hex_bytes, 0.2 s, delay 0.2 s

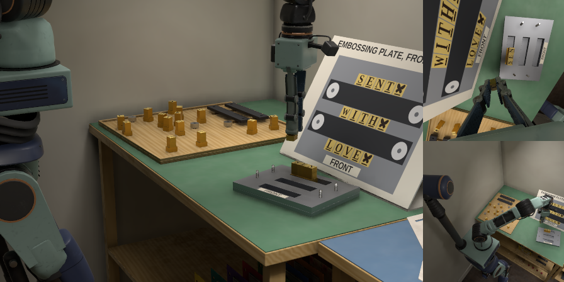R 169 387 1439, -1 100 0, -45 -1 -89, 15. Base. Camera 498, 0 28 96, 100 2 0

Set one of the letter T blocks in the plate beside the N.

9D99338357F07ED96EFF7800800800
